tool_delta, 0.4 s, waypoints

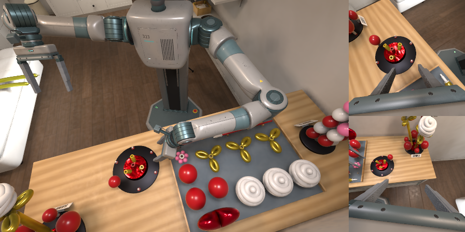R -532 486 447, 1 87 -50, -100 0 -2, 128. L -124 756 265, -50 87 5, 14 2 99, 78. Base. Camera 882, -5 85 52, 100 6 0

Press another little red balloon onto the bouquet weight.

R500499500500500500500 L389619447492500509500 B500500500
